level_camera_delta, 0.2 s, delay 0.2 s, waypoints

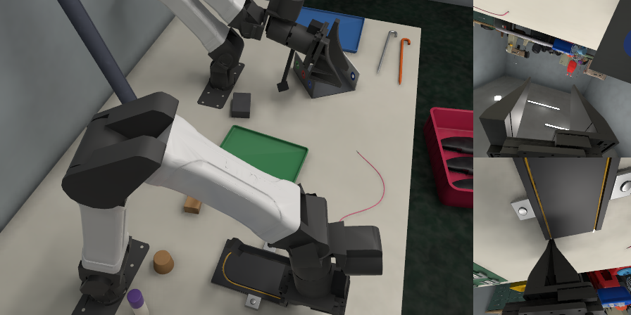R 104 693 270, 22 97 -6, 33 -1 94, 1. L 251 603 772, 90 20 -39, 38 9 92, 75. Camera 708, 1 76 65, 100 -1 0

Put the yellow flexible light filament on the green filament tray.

R499489501500500500499 L500500500
